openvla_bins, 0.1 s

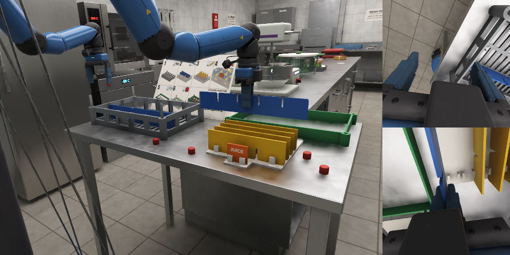R 193 -83 905, 5 95 31, -57 28 -77, 8. L -435 -223 1253, 5 95 31, 94 6 -34, 94. Base. Camera 327, -5 -95 -31

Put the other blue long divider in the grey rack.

110 122 138 128 128 128 0 128 128 128 128 128 128 255 128 128 128
